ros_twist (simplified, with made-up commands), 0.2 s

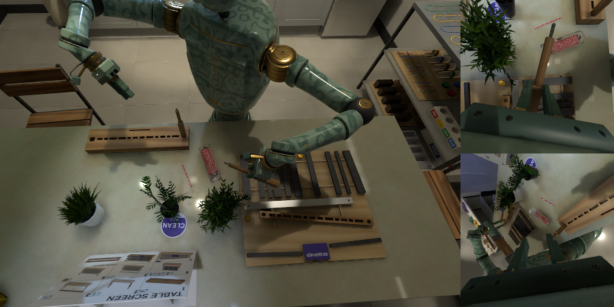R 457 -161 377, -5 65 -76, 3 -76 -65, 36. L 403 336 213, 13 -36 -92, -94 -34 0, 21. Base. Camera 755 450 1013, -41 -24 -88, -54 84 2

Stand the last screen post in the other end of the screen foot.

right_twist: {linear: {x: 0.017, y: 0.003, z: -0.008}, angular: {x: 0.11, y: -0.07, z: 0.09}}
right_gripper: {position: 0.036}
left_twist: {linear: {x: 0.034, y: -0.278, z: 0.040}, angular: {x: -0.29, y: -0.05, z: -0.17}}
left_gripper: {position: 0.000}
cmd_vel: {linear: {x: 0.000, y: 0.000}, angular: {z: 0.00}}
